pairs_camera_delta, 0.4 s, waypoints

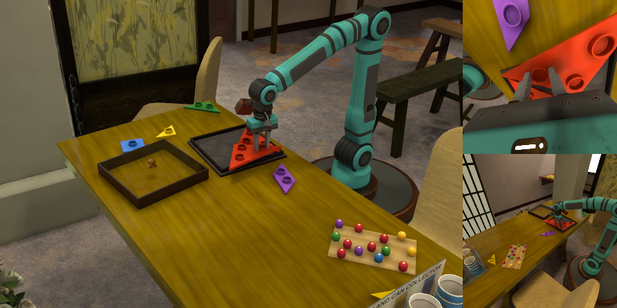R 116 -32 1925, 1 86 50, -91 21 -35, 34. Base. Camera 1041, 0 -86 -51

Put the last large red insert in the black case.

position x=-2 y=-20 z=+40 rotation rx=+0.6 ry=+8.5 rz=+4.9 grip=-9 | base forward=+0 left=+0 turn_left=+0.0
